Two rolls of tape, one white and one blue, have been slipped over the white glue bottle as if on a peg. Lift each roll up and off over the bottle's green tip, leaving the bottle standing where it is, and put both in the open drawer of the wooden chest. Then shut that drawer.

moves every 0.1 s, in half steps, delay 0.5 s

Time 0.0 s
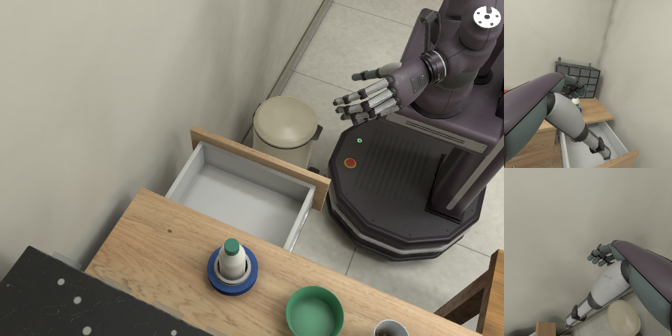C558 R547681549431549447449519584114t515476637i521609641m504609641r487610636l472611618e685629577 L551685416418555516539534585114t515524637i521391641m504391641r487390636l472389618e631637509

hold
Lm500502500
Li498500500m500520499r500512501l500503502
Li496500500m500552482r501549491l498528508
Li495500500m502564459r502570464l501567494
Li496500500m503546445r503557438l505574459
Lr502526453l506541441
Lr502504475l504510458
Lm500501495r501500491l502499484
Ll501499494
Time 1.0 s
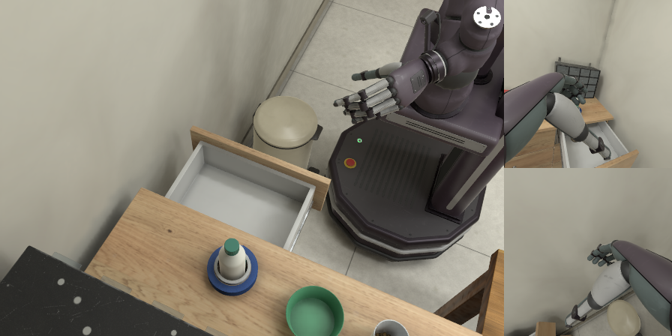C558 R547681549431549447449519584114t515476637i521609641m504609641r487610636l472611618e685629577 L551685416418555516539534585092t515525637i517391641m504445620r489443623l471427625e631637509

L501500498r500500498
L499500493500498500500
L497500485503496499500l500500499e499492488
R501498498 L492500471504492497500e500486478
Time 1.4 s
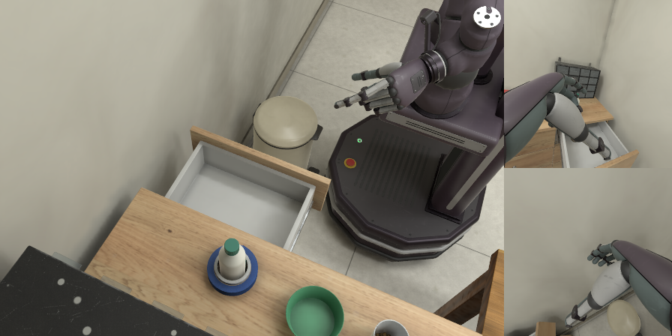C558 R547681549431549447449519584114t515476637i521609641m504609641r487610636l472611618e685629577 L551685416418555516539534585082t515525637i515391641m507465581r491468572l477470567e631637509

L489502461506490496500e501480467
L485504450507486495500e499474459
L482506439510482494500e497470449
L478508428510478494500e495466439
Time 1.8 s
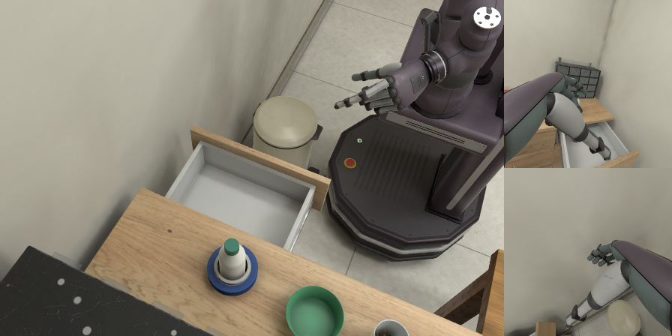C558 R547681549431549447449519584114t515476637i521609641m504609641r487610636l472611618e685629577 L550685415418555515539534586082t515525637i515391641m507465580r491468570l478468563e631637508

L474512419510476494500e493466429
L469514415513474493500e489464420
L463518409513472493500e486466412
L460522406513468493500e481468405
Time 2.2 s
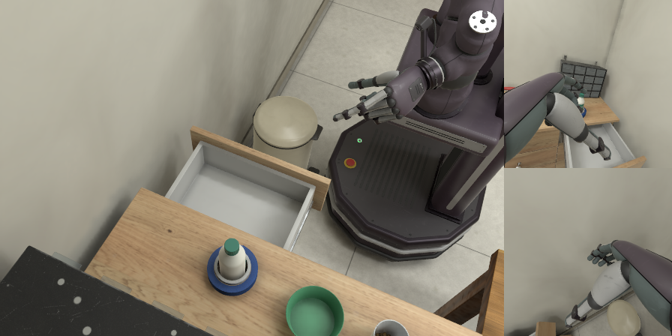C558 R547681549431549447449519584114t515476637i521609641m504609641r487610636l472611618e685629577 L548685407419557511533529590082t515525637i515391641m507465580r491468570l478469563e631632501

L454528405513466493500e478472397
L451532406513466493500e474476392
L445538409513466493500e469482385
L442544415510464494500e463490383
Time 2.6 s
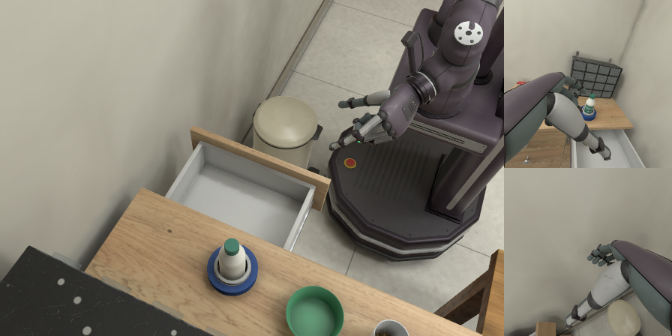C558 R547681549431549447449519584114t515476637i521609641m504609641r487610636l472611618e685629577 L543688392420560504520521596082t515525637i515391641m507465580r491468570l478469563e629626487

L438546419510462494500e457496382
L438550428509462496500e454504382
L440556438511462497500e448512386
L439558449511464496500e444522390
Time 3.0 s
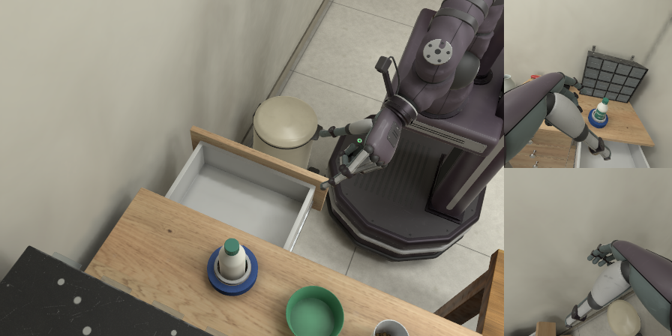C558 R547681549431549447449519584114t515476637i521609641m504609641r487610636l472611618e685629577 L535694375423563493502513599082t515525637i515391641m507465580r491468570l478469563e624622469

L440560458509464496500
L445564467509464496500
L448564478507466495500
L453564487506466496500
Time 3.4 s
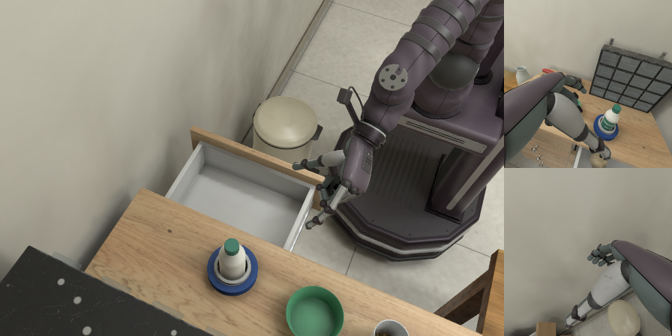C558 R547681549431549447449519584114t515476637i521609641m504609641r487610636l472611618e685629577 L524703361428567481481507598082t515525637i515391641m507465580r491468570l478469563e616622448

L457562496506468496500
L465560502506470496500
L471556508507472495500
L476550512505474494500
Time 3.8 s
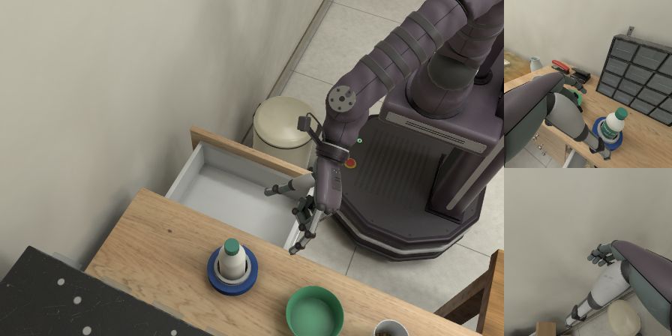C558 R547681549431549447449519584114t515476637i521609641m504609641r487610636l472611618e685629577 L514714354435570470461502592082t515525637i515391641m507465580r491468570l478469563e606627430

L481546515505478494500
L486540515503480495500
L490532515502484496500
L492524512502486496500e476528477
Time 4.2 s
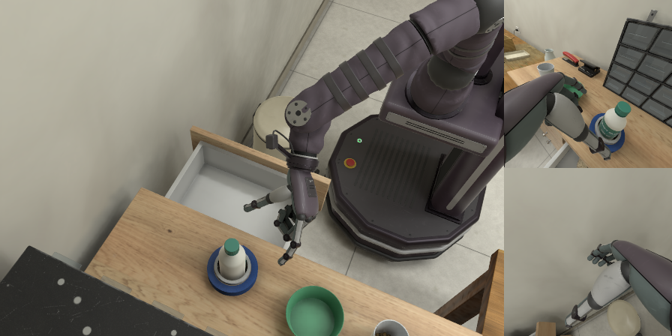C558 R547681549431549447449519584114t515476637i521609641m504609641r487610636l472611618e685629577 L508725353443573462444500583082t515525637i515391641m507465580r491468570l478469563e596635418

L495516509
L500510504501494498500
hold
hold
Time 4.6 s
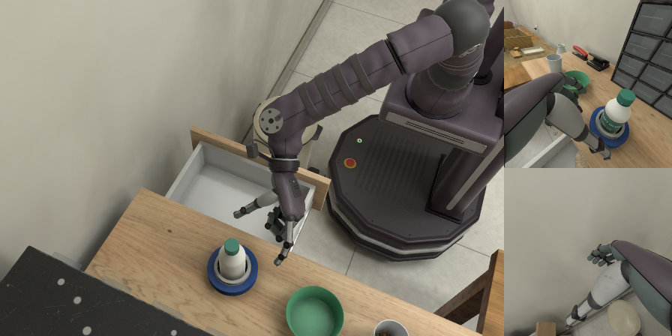C558 R547681549431549447449519584114t515476637i521609641m504609641r487610636l472611618e685629577 L505733355451576457434500575082t515525637i515391641m507465580r491468570l478469563e588642413

L501498503
hold
hold
hold
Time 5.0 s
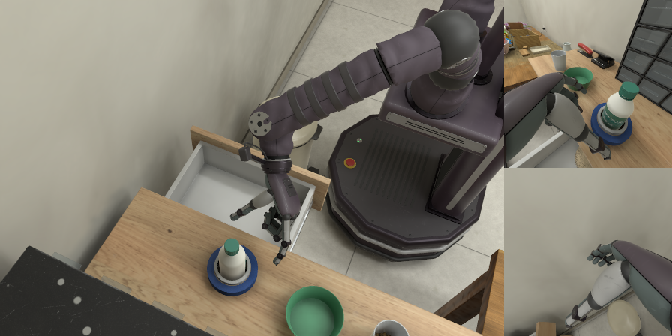C558 R547681549431549447449519584114t515476637i521609641m504609641r487610636l472611618e685629577 L504736356454577455431500572082t515525637i515391641m507465580r491468570l478469563e586645411

hold
L504496502
L504494502
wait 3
L494506495t500495502i500506500
L487514486t500489502i500512500
L482520482t500489502i500512500
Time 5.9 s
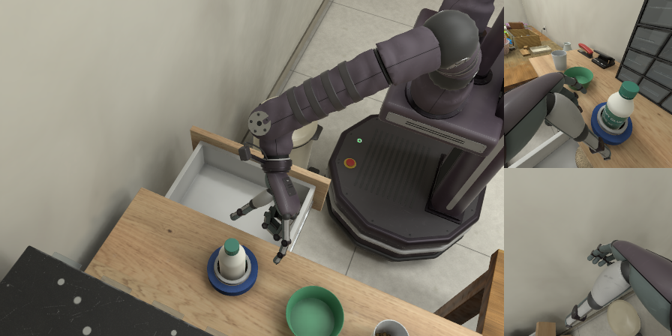C558 R547681549431549447449519584114t515476637i521609641m504609641r487610636l472611618e685629577 L504735356454577455431500572082t515525637i515391641m507465580r491468570l478469563e586645411

L480522481t500490500i500505500
L479520480t500490502i500509501m500500499r500500499l500500499
L479522480t500496500i500505500m500500501r500499500l500499500
L479520480t500490501i500512500m500500499r500500499l500500499
L480520481t500502499i500499500m500500501r500500501l500500501
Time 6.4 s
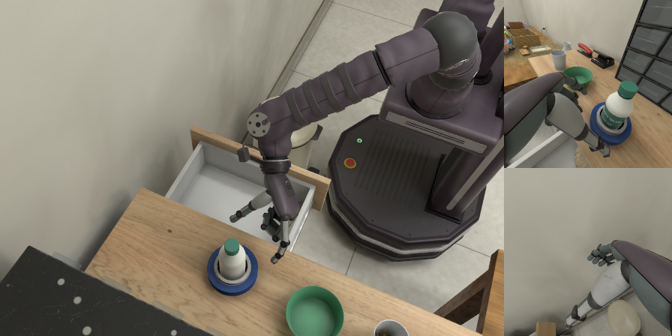C558 R547681549431549447449519584114t515476637i521609641m504609641r487610636l472611618e685629577 L503737355454577456431500572069t515516640i515400641m507465580r491468570l478469563e584647409

L480520483i500497500
L481520484t500505499
L481520484
L486518484
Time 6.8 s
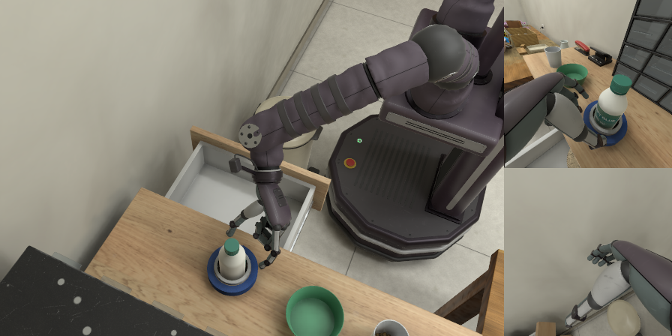C558 R547681549431549447449519584114t515476637i521609641m504609641r487610636l472611618e685629577 L499741351454577456431500572054t515506641i515409641m507465580r491468570l478468562e580652406

L492512489
hold
hold
hold
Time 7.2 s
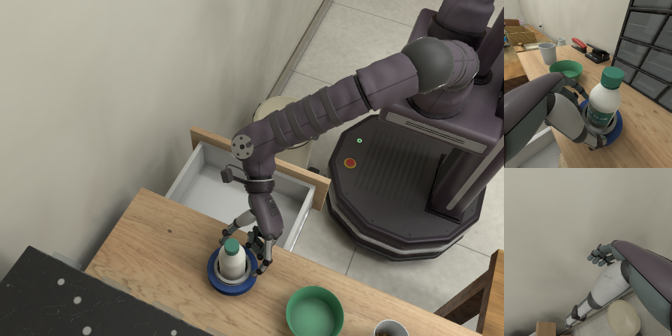C558 R547681549431549447449519584114t515476637i521609641m504609641r487610636l472611618e685629577 L495745348454577456431500572057t515508640i515408641m507465580r491468571l478468563e577657404

Lt500494500i500505500
Lt500488500i500511500
Lt500488500i500512500
Lt499497500i499500500
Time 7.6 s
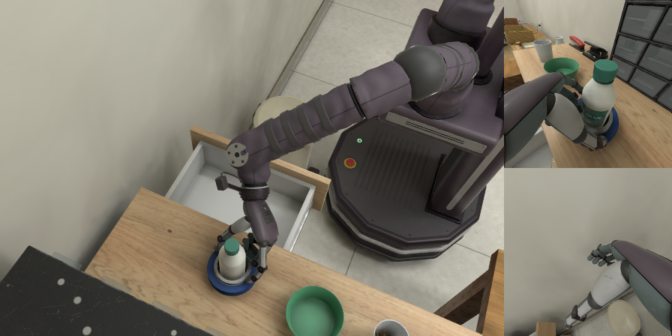C558 R547681549431549447449519584114t515476637i521609641m504609641r487610636l472611618e685629577 L493747346454577455431500572057t515508640i515408641m507465580r491468571l478468563e576658404

Lt500495500i500507499m500500498r500500498l500500499
Lt500489501i500513499m500500496r500500496l500500497
Lt500485501i501518498m500500496
Lt500484500m500500496r500500496l500500497
L500498500t500483500i501517498m500500496r500499496l500499497
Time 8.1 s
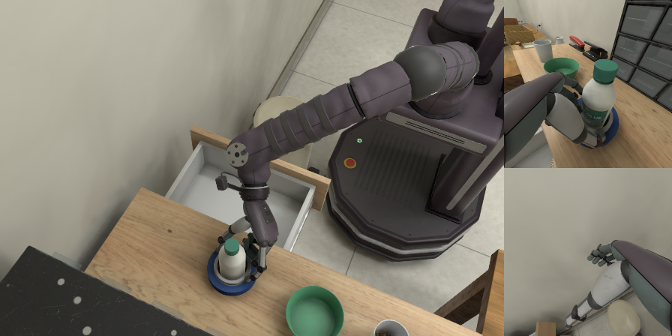C558 R547681549431549447449519584114t515476637i521609641m504609641r487610636l472611618e685629577 L493747346454577455431500572049t515502639i515412641m507465580r491468570l478468563e576658404

Lm500500496l500499497
Lm500500496r500499497l500499497
L502498501m500500496r500499497l500499497
L502496501
L502480501m500499497r500499497l500499497
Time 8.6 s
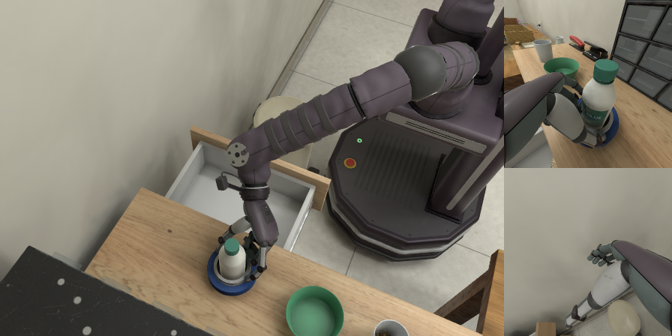C558 R547681549431549447449519584114t515476637i521609641m504609641r487610636l472611618e685629577 L493747346454577456431500572047t516501640i515413641m507465574r491467564l478468559e576658404

L502458501
L502436501m500499498r499499498l500499498
L502422501m500498498r499498499l499499499
L503408499
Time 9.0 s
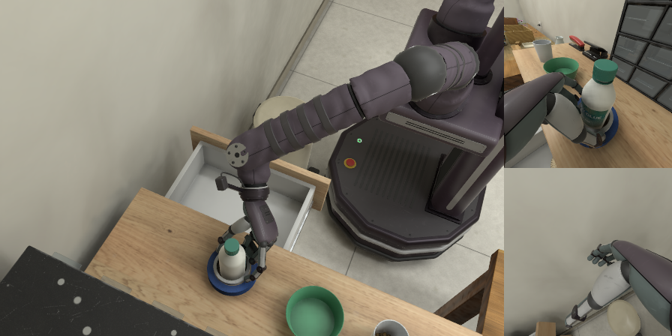C558 R547681549431549447449519584114t515476637i521609641m504609641r487610636l472611618e685629577 L493747346454577456431500572047t516501640i516413641m507465569r491466561l478466555e576659404

L502396501
L502388501e531464518
L502390501
L502406501
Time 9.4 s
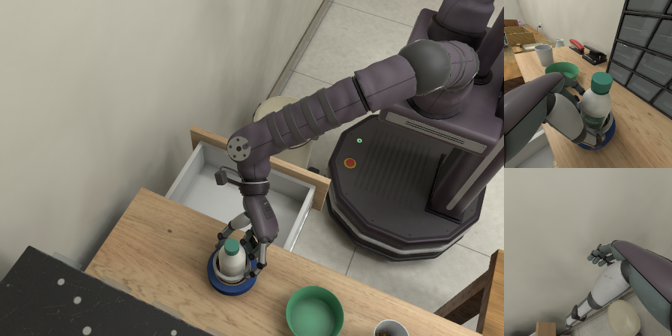C558 R547681549431549447449519584114t515476637i521609641m504609641r487610636l472611618e685629577 L493739346454577456431500572048t515501640i516413641m507463566r491464558l477465552e578654405

L502426501
L501454503
L502476501
hold
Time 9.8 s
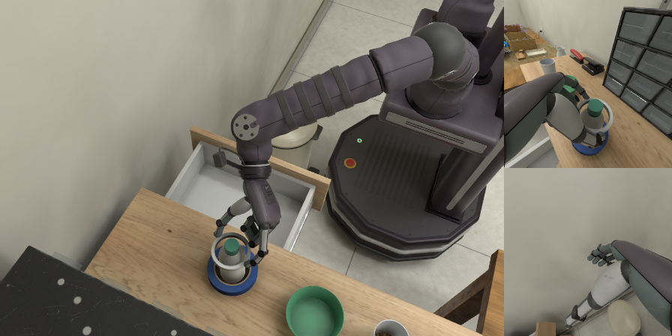C558 R547681549431549447449519584114t515476637i521609641m504609641r487610636l472611618e685629577 L493721346454577456431500572049t515501640i516413641m507462566r490463558l477465552e583648409

hold
hold
L492496529501500498500
L481496560504498497500
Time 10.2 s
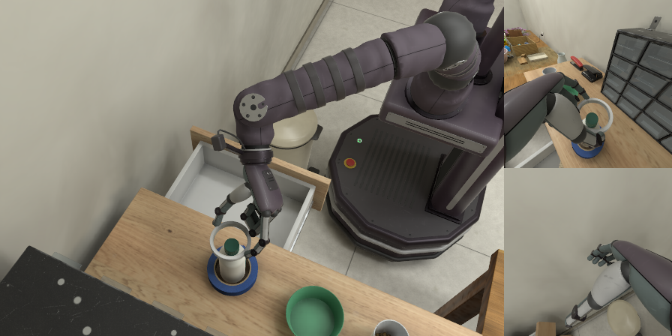C558 R547681549431549447449519584114t515476637i521609641m504609641r487610636l472611618e685629577 L493711346454577456431500572049t515501640i516413641m507462566r490463558l477465552e585645411

L464498596505498496500
L458506613505498496500
L456526621505498496500
L461548617505496494500
L467572609507496495500
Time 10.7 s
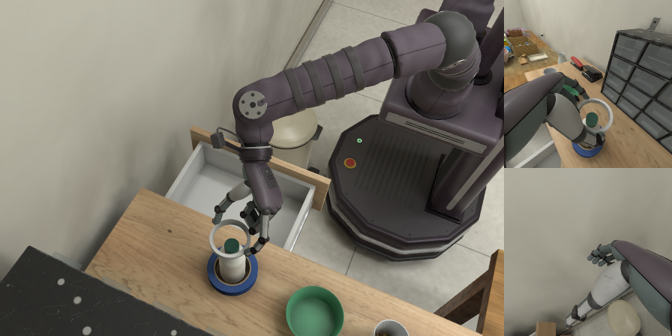C558 R547681549431549447449519584114t515476637i521609641m504609641r487610636l472611618e685629577 L492711350454577456431500572049t515501640i516413641m507462566r490463558l477465552e584645411

L471586602507496495500
L475594597505498494500
L475598593505498494500e438558507
L477604585505498494500
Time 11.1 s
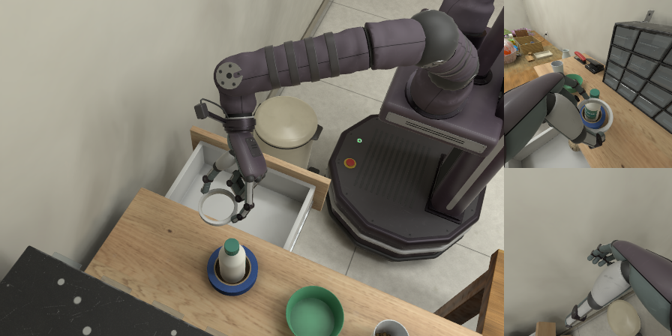C558 R547681549431549447449519584114t515476637i521609641m504609641r487610636l472611618e685629577 L484715370457580458430500571049t515501640i516413641m507462566r490463558l477465552e577649414

L482612571507498495500
L487622552507498495500
L494628530507498495500
L495634511505498496500
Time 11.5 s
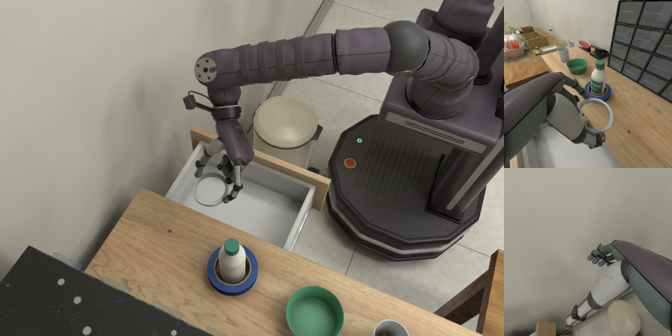C558 R547681549431549447450519584114t515476637i521609641m504609641r487610636l472611618e685629577 L479732387461583460428500570049t515501640i516413641m507462566r490463558l477465552e566657416

L496634495504498497500
L496634487
L496626482
L497606485e479576494
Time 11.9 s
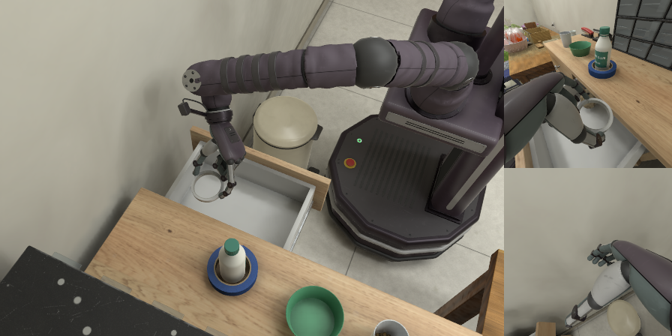C558 R547681549431549447449519584114t515476637i521609641m504609641r487610636l472611618e685629577 L476753397465586463427500569049t515501640i516413641m507462566r490463558l477465552e556669417

L497580489
L499556493
L499540497
L502524501
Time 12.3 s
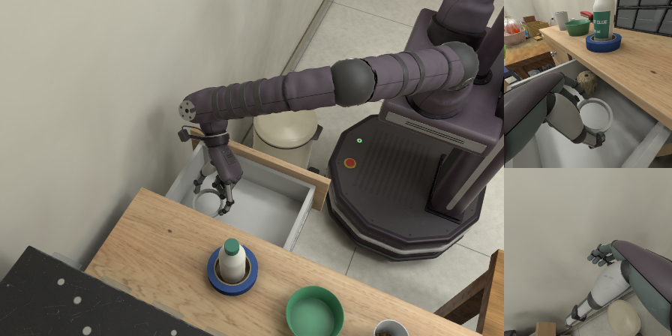C558 R547681549431549447449519584114t515476637i521609641m504609641r487610636l472611618e685629577 L475776396467587464426500568049t515501640i516413641m507462566r490463558l477465552e549684417

hold
hold
hold
L502496501t501488500i500513499
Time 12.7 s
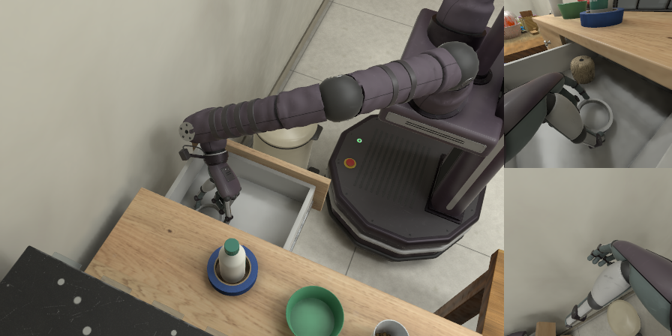C558 R547681549431549447449519584114t515476637i521609641m504609641r487610636l472611618e685629577 L475789394467587464427500568049t515501640i516413641m507462566r490463558l477465552e547693416

Lt500496500i500504500
Lt500501500i500499500
L502496501t500503500i501497500
Lt500505500i500495500
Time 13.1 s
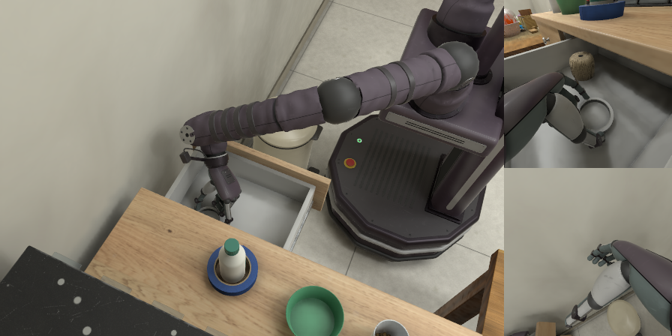C558 R547681549431549447449519584114t515476637i521609641m504609641r487610636l472611618e685629577 L474790394466587464427500568049t515501640i516413641m507462566r490463558l477465552e547694416

Lt500516500i500483500m500502506r500502505l501502505
Lt500517499i500482500m500503509r500502506l501503507
Lt500511498i500488500m500503509r501502506l501503507
Lt500505498m500501507r501502506l500501505
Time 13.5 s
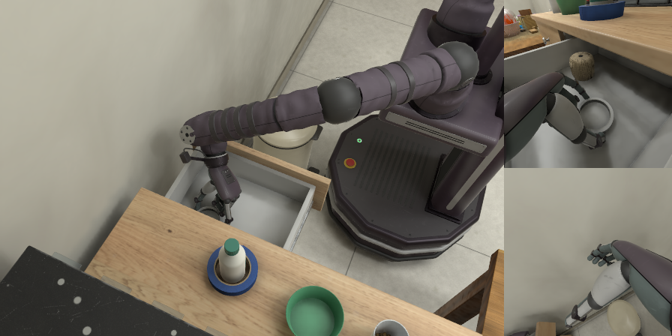C558 R547681549431549447449519584114t515476637i521609641m504609641r487610636l472611618e685629577 L474790394466587464427500568052t516504640i516411641m507462566r490463558l477465552e547694416

Lm500500505r501502505l500500503
L504480502r500501504l500500502
L504454505
L505420507497500501500m500500501l500500501
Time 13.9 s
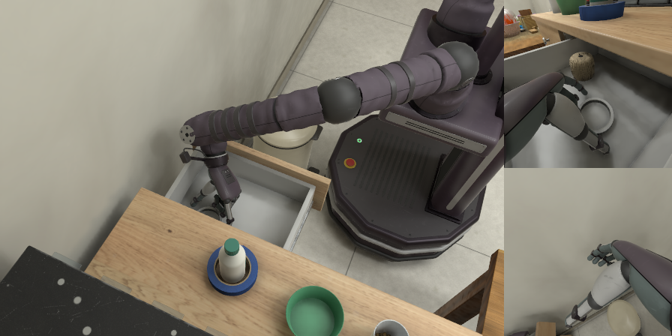C558 R547681549431549447449519584114t515476637i521609641m504609641r487610636l472611618e685629577 L474790394466587464427500568077t516521639i516393641m507465574r491466564l478468559e547694416

L506392510496500503500
L505376512495502504500
L508368511495502504500
L509368509495502504500
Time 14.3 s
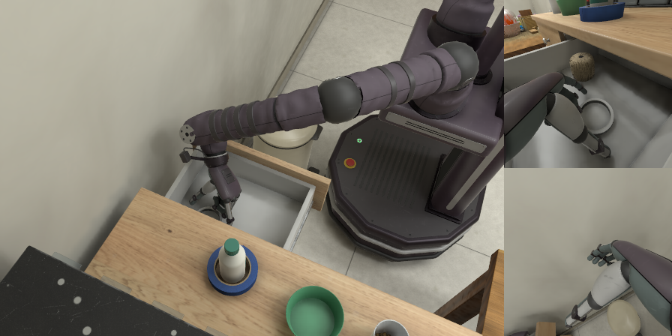C558 R547681549431549447449519584114t515476637i521609641m504609641r487610636l472611618e685629577 L475788394466587464427500568080t516523638i516392641m507465579r491468570l478468562e547692416

L511368505495500504500
L523378489495500504500
L541392463495500504500
L559422433494500504500
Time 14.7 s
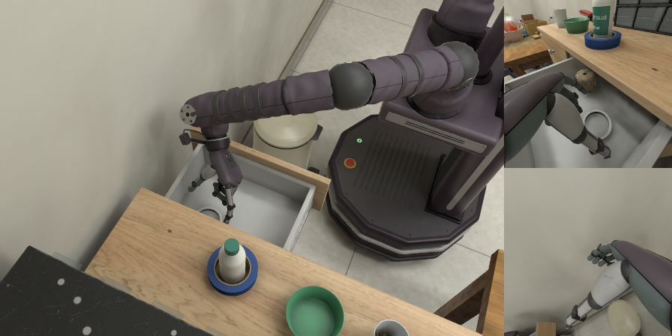C558 R547681549431549447449519584114t515476637i521609641m504609641r487610636l472611618e685629577 L475768396464585462427500569080t516523638i516392641m507465580r491468570l478468563e552678416

L570454412495500504500e572442469
L576482399495500504500e571454467
L579494394495502504500
L579498397495502504500
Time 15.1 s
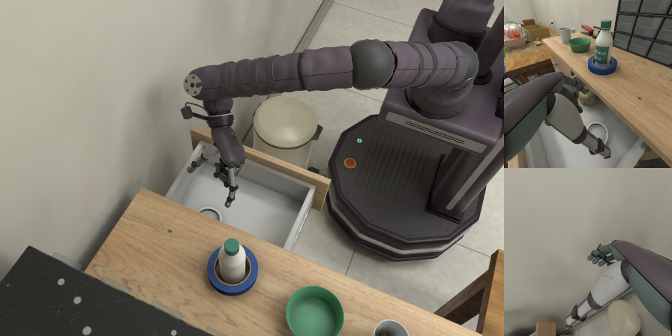C558 R547681549431549447449520584114t515476637i521609641m504609641r487610636l472611618e685629577 L479747394462583460428500569080t516523638i516392641m507465580r491468570l478468563e560664416

L579498397
L570498407496500503500
L556498425
L538498452
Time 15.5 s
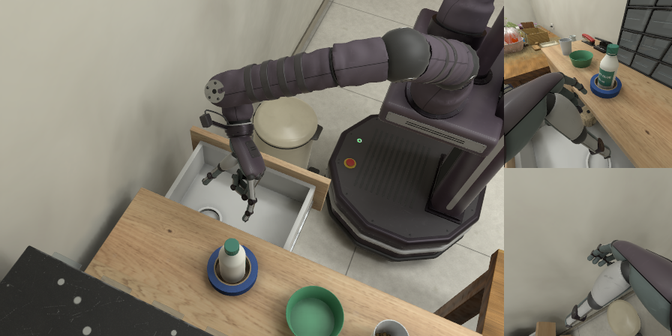C558 R547681549431549447449519584114t515476637i521609641m504609641r487610636l472611618e685629577 L490741378459581458428500569080t516523638i516392641m507465580r491468570l478468563e572654411

hold
L508496493499500502500
hold
hold
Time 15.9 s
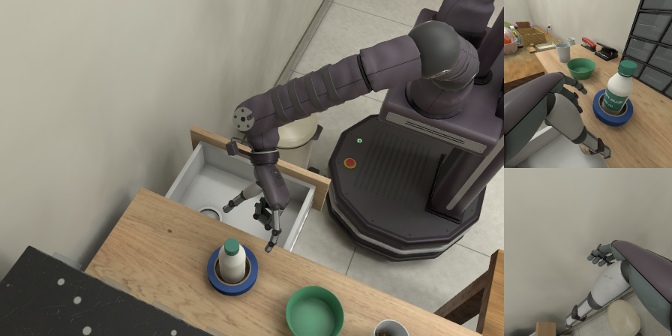C558 R547681549431549447449519584114t515476637i521609641m504609641r487610636l472611618e685629577 L502741361457579456428500570080t516523638i516392641m507465580r491468570l478468563e581649409

L501500498
L490514488
L479530476
L468542466
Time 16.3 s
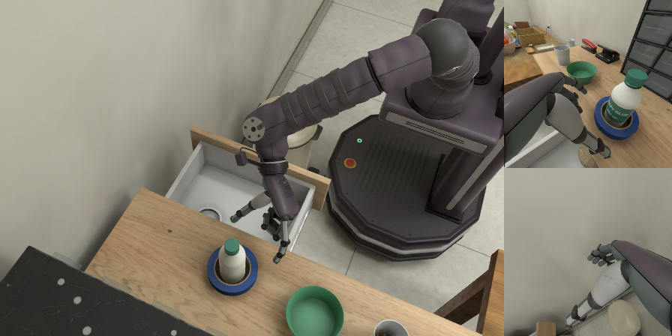C558 R547681549431549447449519584114t515476637i521609641m504609641r487610636l472611618e685629577 L504741358457579456428500570080t516523638i516392641m507465580r491468570l478468563e583648409

L464544461
L464534464
L469522468
L474510471
L479506476
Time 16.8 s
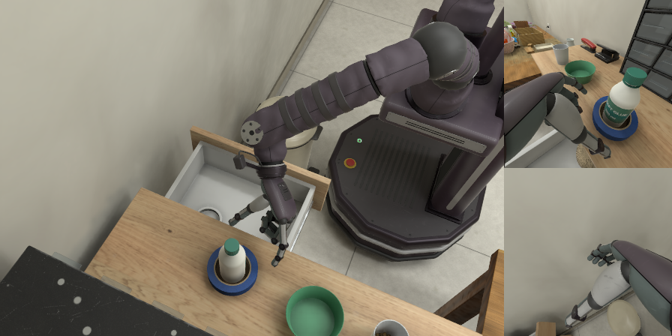C558 R547681549431549447449519584114t515476637i521609641m504609641r487610636l472611618e685629577 L502744355457579456428500570080t516523638i516392641m507465580r491468570l478468563e580652406

L486502484
hold
L498496499
hold
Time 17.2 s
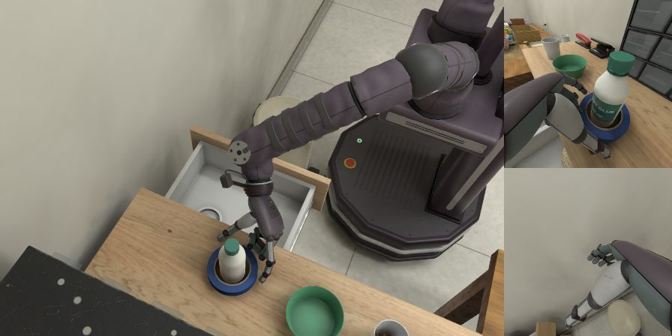C558 R547681549431549447449519584114t515476637i521609641m504609641r487610636l472611618e685629577 L496751349457579456428500570080t516523638i516392641m507465580r491468570l478468563e575659403

hold
Lt499492502i499505500
Lt499489502i499511500
Li500511499
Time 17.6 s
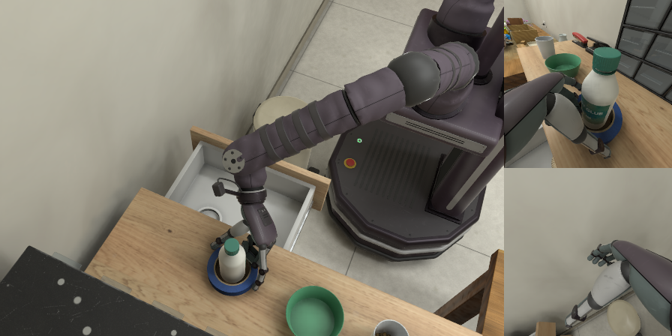C558 R547681549431549447449519584114t515476637i521609641m504609641r487610636l472611618e685629577 L493751346457579456428500570080t516523638i516392641m507465580r491468570l478468563e574662403

Lt500496502i500503501
Lt500490503i500512502m500500497r500500498l500500498
Lt501480504i501520502m500500496r500500496l500500497
L503494499t500478504i501522502m500500496l500500497
L504476500t500479503i501523501m500500496r500499496l500499497
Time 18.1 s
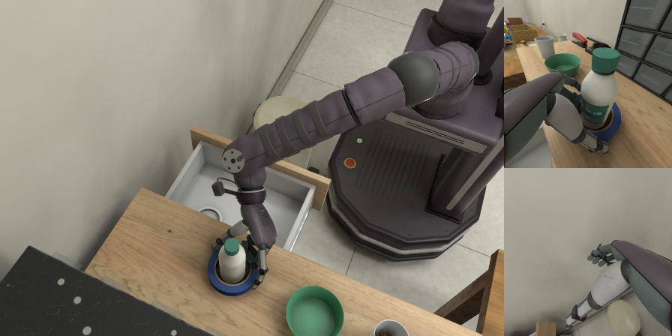C558 R547681549431549447449519584114t515476637i521609641m504609641r487610636l472611618e685629577 L493751346457579456428500570070t515516639i515396640m507465580r491468570l478468563e574662403

L504454502i500524501m500500496r500499496l500499497e516482504
L504426502m500500496l500499497e523470507
L504408502m500500496r500499497l500499497
L503390499
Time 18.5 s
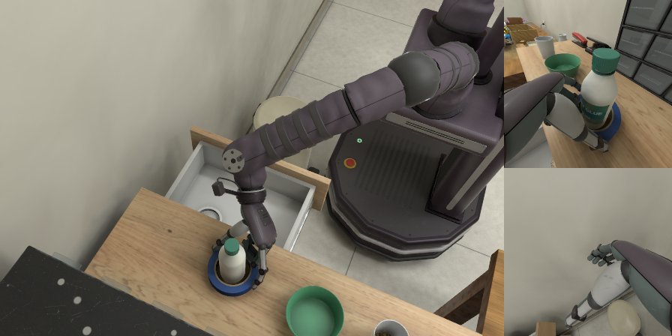C558 R547681549431549447449519584114t515476637i521609641m504609641r487610636l472611618e685629577 L493751346457579456428500570070t515515640i515396641m507465576r491467566l478468560e574661403

L502380501m500499496r500499497l500499497
L502374501
L502374501r500499498
L502390501m500498498r500498498l499499499
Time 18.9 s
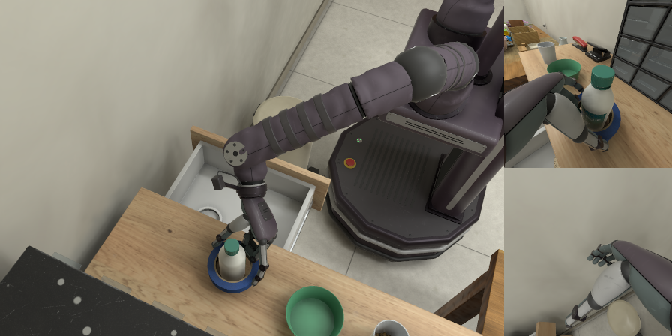C558 R547681549431549447449519584114t515476637i521609641m504609641r487610636l472611618e685629577 L493741346457579456428500570069t515515640i514396641m507465571r491466562l478467556e577657404

L502412501
L502446501
hold
hold
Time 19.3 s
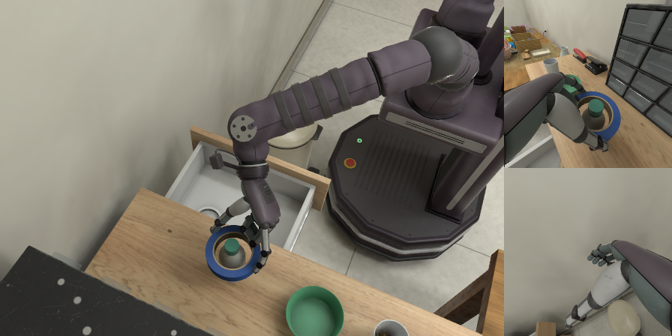C558 R547681549431549447449519584114t515476637i521609641m504609641r487610636l472611618e685629577 L493720346457579456428500570070t515515640i514396641m507464567r491465559l478466553e582649408

hold
hold
L511494528501494498500
L519494559503488499500
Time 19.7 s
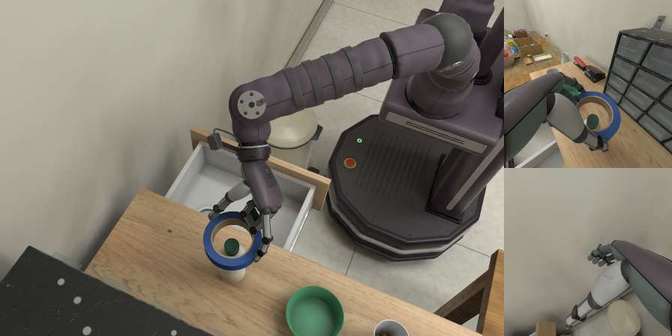C558 R547681549431549447449519584114t515476637i521609641m504609641r487610636l472611618e685629577 L493709346457579456428500570071t515515640i514396641m507462565r491463557l477465552e584646411

L528494595505480498500
L533498616506474496500
L534516623509468496500t500481503i501524502
L533538620509466496500e475512505
L530568605509466496500
